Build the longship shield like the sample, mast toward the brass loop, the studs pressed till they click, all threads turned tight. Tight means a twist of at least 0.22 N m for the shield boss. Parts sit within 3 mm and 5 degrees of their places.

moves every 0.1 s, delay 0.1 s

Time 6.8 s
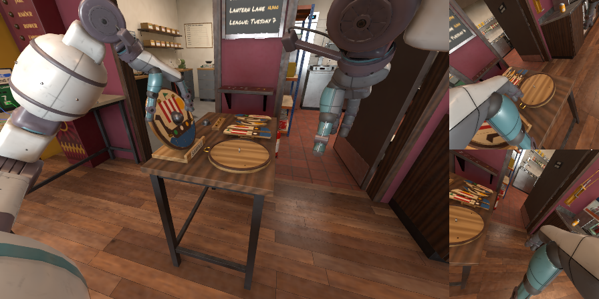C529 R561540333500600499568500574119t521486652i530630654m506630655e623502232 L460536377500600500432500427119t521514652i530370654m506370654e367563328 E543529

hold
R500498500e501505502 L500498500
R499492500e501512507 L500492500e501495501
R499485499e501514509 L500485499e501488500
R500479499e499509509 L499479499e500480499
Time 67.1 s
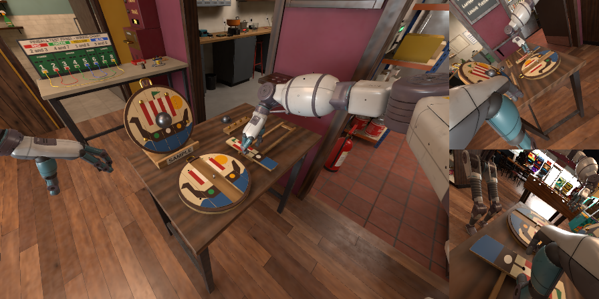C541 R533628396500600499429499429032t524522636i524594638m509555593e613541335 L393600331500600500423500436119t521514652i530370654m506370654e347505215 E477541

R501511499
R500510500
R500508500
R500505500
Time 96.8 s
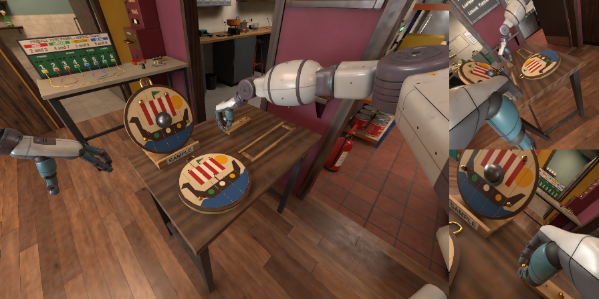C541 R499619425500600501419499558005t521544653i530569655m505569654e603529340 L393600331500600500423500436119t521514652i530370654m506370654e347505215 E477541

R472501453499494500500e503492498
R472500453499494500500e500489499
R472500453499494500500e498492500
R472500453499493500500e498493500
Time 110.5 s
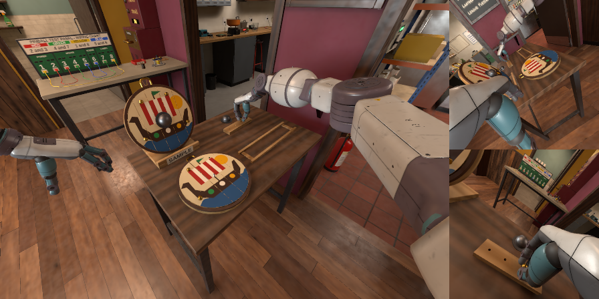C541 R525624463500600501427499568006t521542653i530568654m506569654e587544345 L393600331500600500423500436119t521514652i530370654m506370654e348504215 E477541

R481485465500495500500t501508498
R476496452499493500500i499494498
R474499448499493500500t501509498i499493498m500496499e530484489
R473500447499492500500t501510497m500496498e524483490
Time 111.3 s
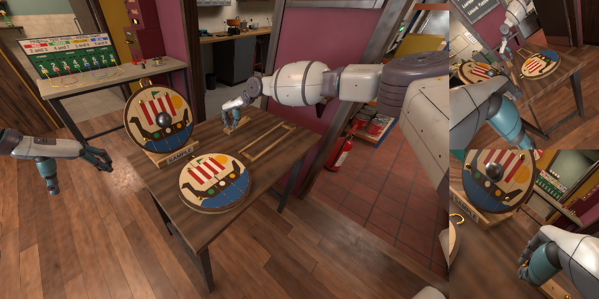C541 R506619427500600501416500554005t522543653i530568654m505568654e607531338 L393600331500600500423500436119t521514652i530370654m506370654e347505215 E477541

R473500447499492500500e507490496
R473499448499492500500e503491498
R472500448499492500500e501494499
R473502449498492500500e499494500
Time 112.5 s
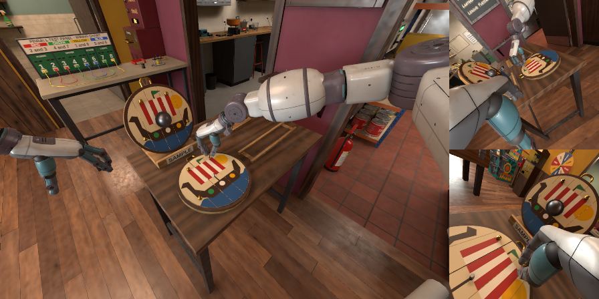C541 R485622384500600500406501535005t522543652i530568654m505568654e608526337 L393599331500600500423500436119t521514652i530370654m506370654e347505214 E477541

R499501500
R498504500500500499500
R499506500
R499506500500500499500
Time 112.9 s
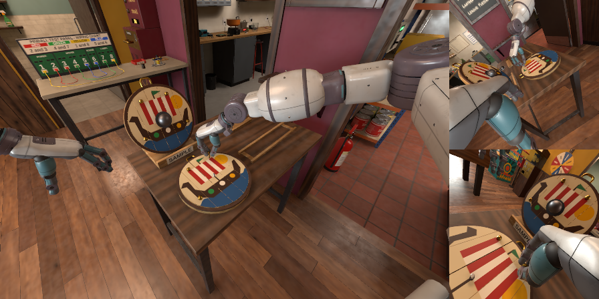C541 R484623384501600499406501535005t522543652i530568654m505568654e607527338 L393599331500600500423500436119t521514652i530370654m506370654e347505215 E477541

R500506500e495499502
R499506500
R499505500
R500506499
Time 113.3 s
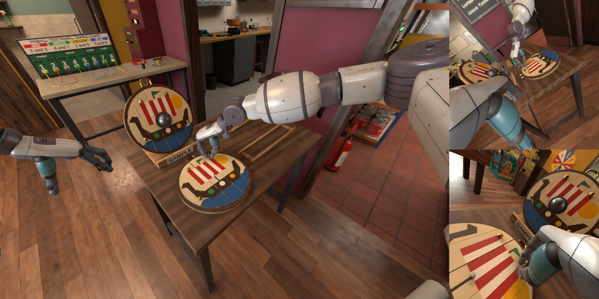C541 R484626384502600499406502535005t522543652i530568654m505568654e605527339 L393600331500600501423500436119t521514652i530370654m506370654e347505215 E477541

hold
R500501500
hold
Rt500509498
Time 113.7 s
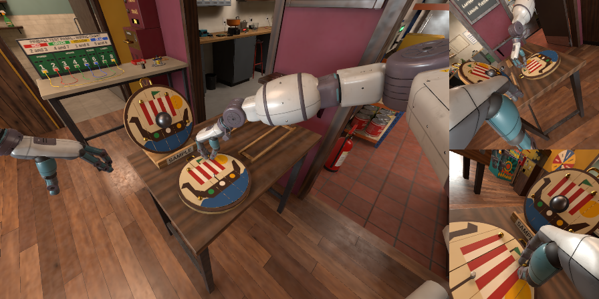C541 R484627384502600499406502535005t522543652i530568654m505568654e605528339 L393600331500600500423500436119t521514652i530370654m506370654e347505215 E477541

Rt500507498i500495498
Rt500502500i500498500m500499500
Rt501500500i500501500m500501500
Rt500499500
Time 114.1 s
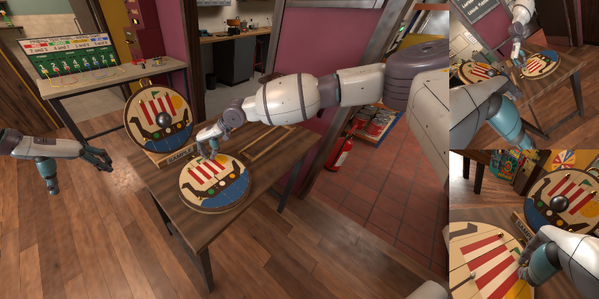C541 R484627384502600499406502535006t521542653i530568654m505569654e605528339 L393600331500600500423500436119t521514652i530370654m506370654e347505215 E477541

Ri500501500m500501500
Rt500499500i500501500m500501500
Rt500498500i500503500m500503500
hold
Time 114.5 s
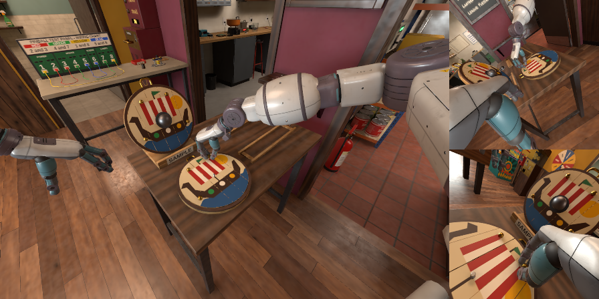C541 R484627384502600499406502535009t522541653i530569654m505571655e605528339 L393600331500600500423500436119t521514652i530370654m506370654e347505215 E477541

Ri500503500
Ri500501500
Rt500501500
R500499500t500502500
R500497500
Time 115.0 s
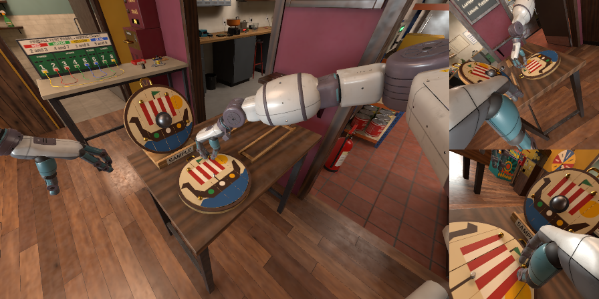C541 R484627384502600499406502535012t521540653i530572654m505573654e605528338 L393600331500600500423500436119t521514652i530370654m506370654e347505215 E477541

R500494500i500501500m500501500
R500491500i500503500m500503500
R501487501500500501500t500499500
R501486501500500502500i500503500
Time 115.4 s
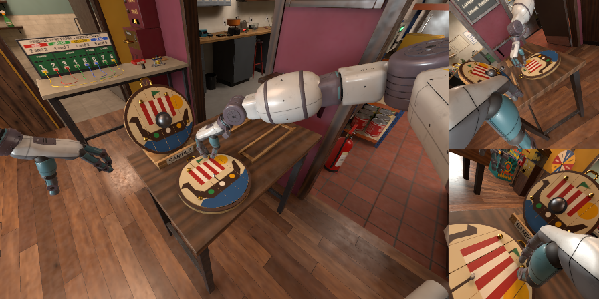C541 R484624384501600499406501535013t522541653i530574654m505575654e606527338 L393600331500600500423500436119t521514652i530370654m506370654e347505215 E477541

R501491501
hold
hold
hold
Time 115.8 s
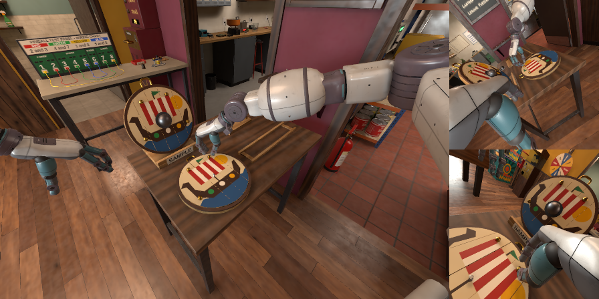C541 R484622385500600500406500535015t521540653i530576654m505576654e608526337 L393600331500600500423500436119t521514652i530370654m506370654e347505215 E477541

R500500500
Rt500501500m501498500
Rt500504500i500497500m501495500
hold
Rt500504500i500497500m500495500
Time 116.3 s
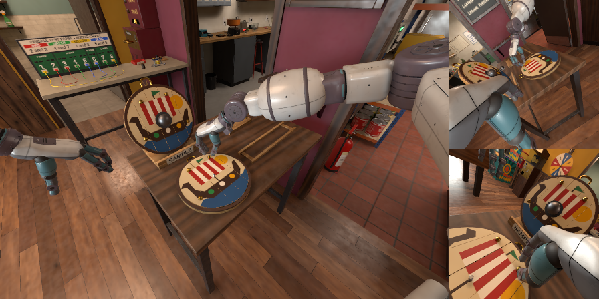C541 R484622385500600499406500535013t521541653i530575654m506574655e608526337 L393600331500600500423500436119t521514652i530370654m506370654e347505215 E477541

Rt500504500i500496500m500495500
Rm500495500
Rt500503500i500496500m500495500
Rt500504500i500496500
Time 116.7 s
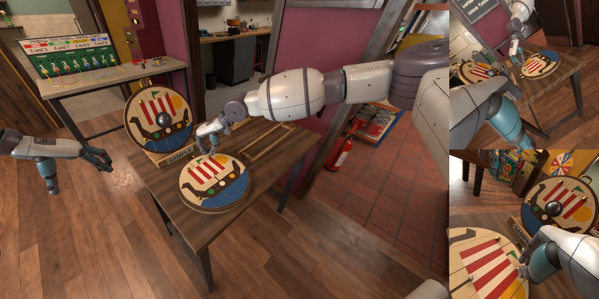C541 R484622385500600499406500535002t522546653i530570654m506567655e608526337 L393600331500600500423500436119t521514652i530370654m506370654e347505215 E477541

R500501500i500496500
R500505500t500504500i500496500
R500510500t500505499i499497499m500498499
R501512500t502521492i499487494m500493496e498500501
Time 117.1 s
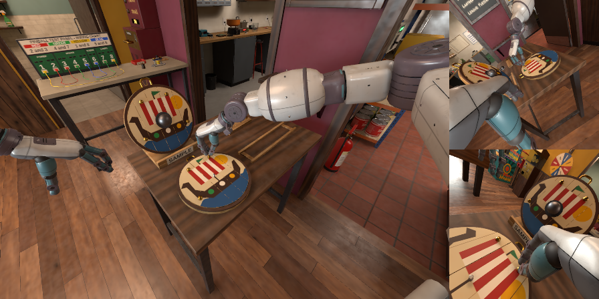C541 R484622385500600499406500535000t522550653i530567655m506564655e607527337 L393600331500600500423500436119t521514652i530370654m506370654e347505215 E477541

R501511500t505538481i498475488m501487493e498500501
R501510499t505532484i499478490m501490495
R502511499t504526488i499482492
R502514499t504526488m500494497
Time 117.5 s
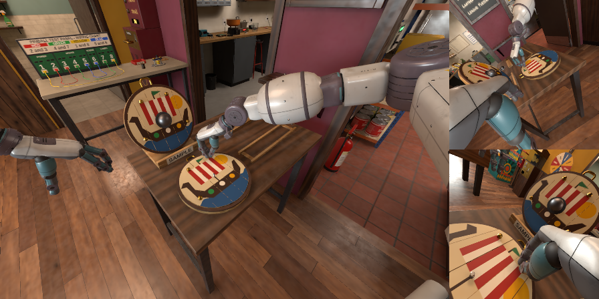C541 R485626385500600500406500535000t521555652i531565654m507560652e607528338 L393599331500600501423500436119t521514652i530370654m506370654e347505215 E477541

R501518500t504526487i498481491
R500520500t504527487m500493496
R500521500
R498514501t504525488i492488494
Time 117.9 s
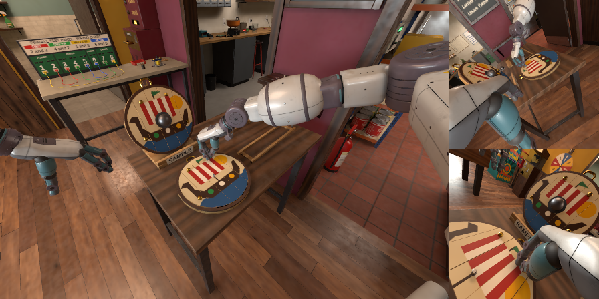C541 R485627385499600500406499535000t521559650i537559652m506560652e606529339 L393599331500600501423501436119t521514652i530370654m506370654e347505216 E477541

R498507502
R497499503t505524488i494487493m501492496
R496492503t506524487i497482490e499494500
R497487502500500500500t507524487m502489495e500490499
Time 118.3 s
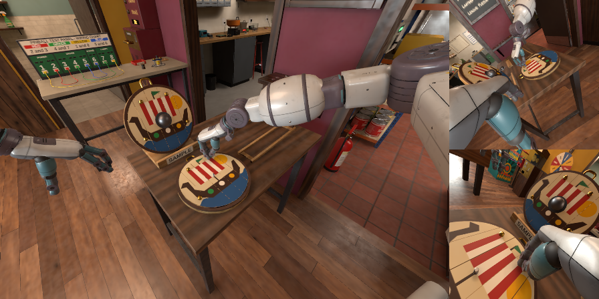C541 R486626384500600500406500535000t519561649i532562653m505561653e608528338 L393599331500600501423500436119t521514652i530370654m506370654e347505215 E477541

R498484500t505520490i495486493m502491496
R500489500m502492496
Rt507520490i499483492
Rt508521489i501481490m502490494
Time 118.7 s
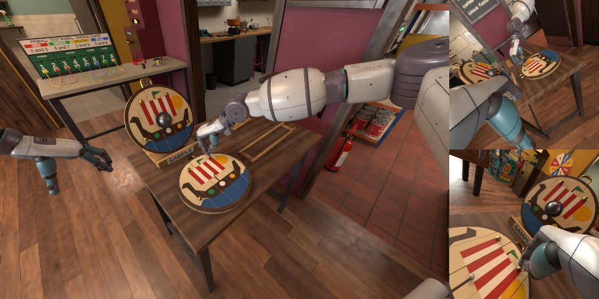C541 R485622385500600500406500535000t517562649i528564654m505563654e608526337 L393600331500600501423500436119t521514652i530370654m506370654e347505215 E477541

Rt508522489i501480490
R501500502500501500500m501490494
R506499511500504500500t505510494i500490495m500496498
R513499523500507500500t502490501i500505500m499507501
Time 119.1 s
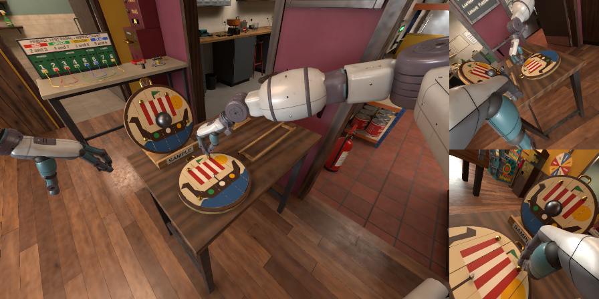C541 R485622385500600500407500536000t519563648i531562653m504563653e608526337 L393600331500600500423500436119t521514652i530370654m506370654e348505215 E477541

R520500535500510500500t501475504i501516503m500515503
R524500543500513500500t500474505i501517504m499516503e502499499
R526500548500514500500t500475505i501516504e501497499
R526499549501515500500t500490501i499506501m500505500
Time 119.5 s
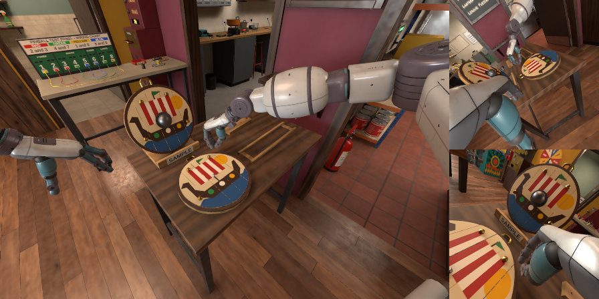C541 R492621398500600499412500548008t519546651i532574655m504575655e609526336 L393600331500600501423500436119t521514652i530370654m506370654e347505215 E477541

R527500548501515500500t501497500i499501499m501501499
R527500548501515500500t501500500i499499499
R527499548501514500500t501501501i499499499m501499500e493502504
R527499549501514499500t501501501e489498505
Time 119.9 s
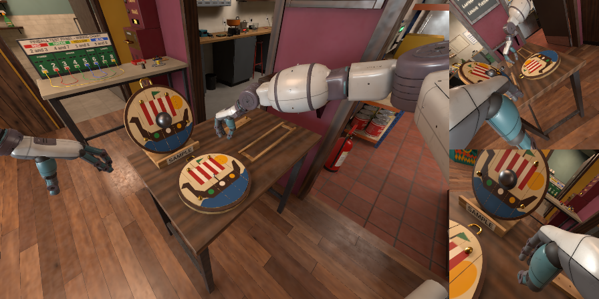C541 R503621418499600499424500565023t519536652i532579655m504579655e609528337 L393600331500600501423500436119t521514652i530370654m506370654e347505215 E477541

R527499549501515499500m501499500
R526498549501515500500
R526499548501515500500t501501500i499499499
R527500549501514499500e480504508
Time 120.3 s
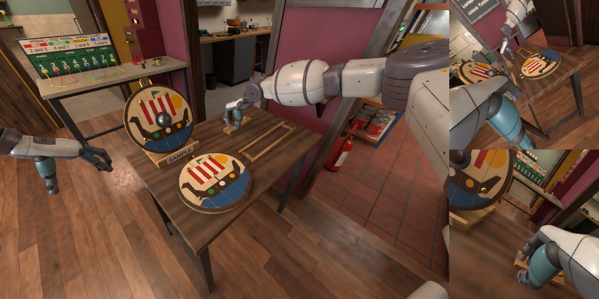C541 R515620440499600499441500581021t520537653i531579655m505578655e603529340 L393599331500600501423500436119t521514652i530370654m506370654e348505215 E477541

R527500549502514499500i499499500e477504509
R526499548502515499500e475508510
R525499547501515500500e472512510
R524501544501513499500e469515510
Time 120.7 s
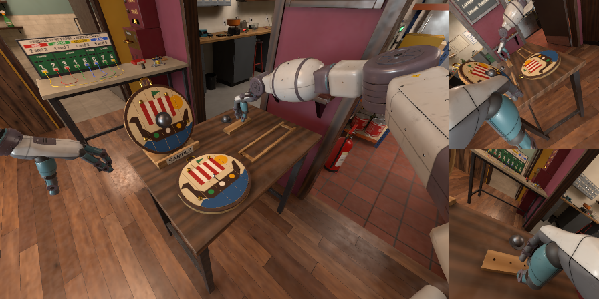C541 R526620460500600500459500591020t521538653i530578655m505578655e592533344 L393600331500600501423500436119t521514652i530370654m506370654e347505215 E477541

R518502534501510499500e473512507
R511504523502507499500
R505504511
R502501504
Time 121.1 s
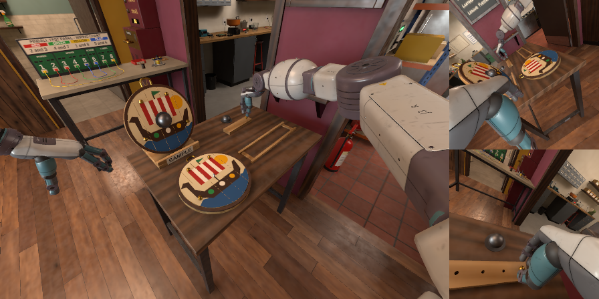C541 R533622473500600500471500596020t521538653i530577655m505578655e584538346 L393600331500600500423500436119t521514652i530370654m506370654e348505215 E477541

hold
hold
R500507500500501500500
R501513500499501500500
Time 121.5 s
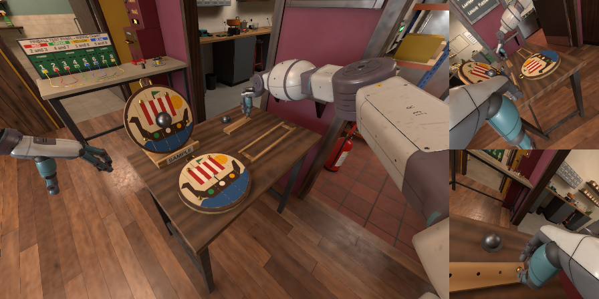C541 R533622473500600501471499596020t521538653i530577655m505578655e584538346 L393600331500600500423500436119t521514652i530370654m506370654e347505215 E477541

R500514500
R500509501
R500507500
R500507499
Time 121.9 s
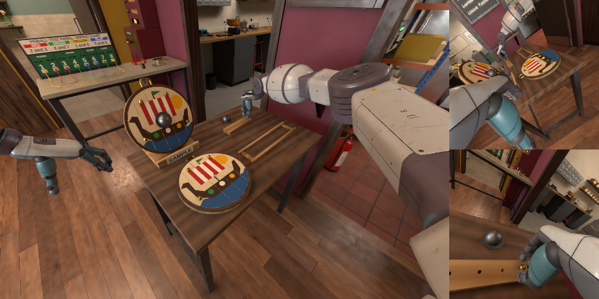C541 R533627473500600500472500596020t521538653i530577655m505578655e582541346 L393600331500600500423500436119t521514652i530370654m506370654e347505215 E477541

R500507500
R500505500
R501503500
hold
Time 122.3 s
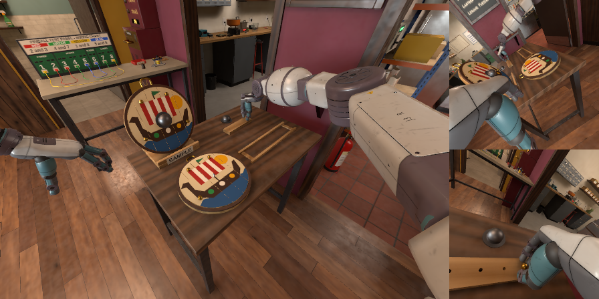C541 R533629473500600500472500596020t521538653i530577655m505578655e582542346 L393600331500600500423500436119t521514652i530370654m506370654e347505215 E477541

hold
hold
Ri500498500m500497500
Rt500503501i500494500m500494500
Rm500494500
